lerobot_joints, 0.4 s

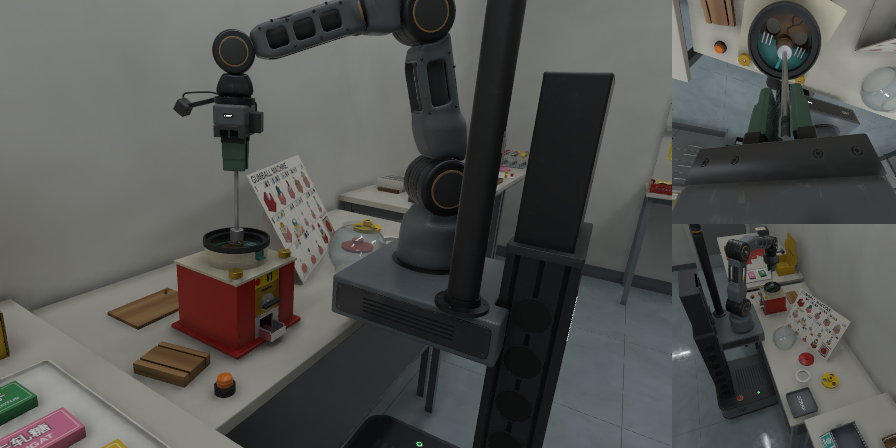R joints -43 7 104 0 69 -168, 351 274 333, 0 0 -100, 52 -85 0, 17. Torso joints 475. Base. Camera -221 855 464, 50 -82 -29, -85 -53 5
{"j1.pos": -43.3, "j2.pos": 6.7, "j3.pos": 104.0, "j4.pos": -0.1, "j5.pos": 69.5, "j6.pos": -168.0, "grip.pos": 18, "t1.pos": 475.1, "forward.pos": 0.0, "left.pos": 0.0, "turn_left.pos": 0.0}

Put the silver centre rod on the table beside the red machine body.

{"j1.pos": -43.2, "j2.pos": 6.5, "j3.pos": 103.7, "j4.pos": -0.1, "j5.pos": 70.0, "j6.pos": -166.5, "grip.pos": 18, "t1.pos": 475.1, "forward.pos": 0.0, "left.pos": 0.0, "turn_left.pos": 0.0}
